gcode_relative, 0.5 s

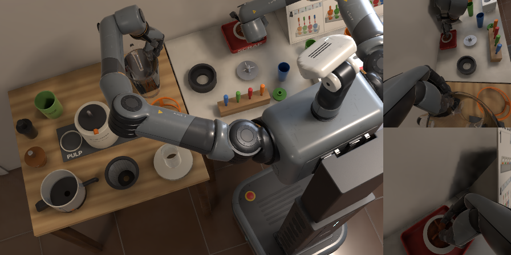R 623 -111 65, 38 24 -89, 35 -93 -10, 3, tips 17 31 124, 24 57 126, 6 45 65, -13 42 58. L 559 291 276, -20 36 -91, -43 80 41, 0, tips 17 -42 123, 24 -56 124, 6 -56 124, -13 -51 121. Base. Camera -264 427 1629, 36 -10 -93, -44 -89 -8

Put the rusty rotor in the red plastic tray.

T1 G91 G1 X0.9 Y0.7 Z-19.4 A0.0 B0.0 C0.0 S0.2
T2 G91 G1 X0.0 Y0.0 Z0.0 A0.0 B0.0 C0.0 S0.3
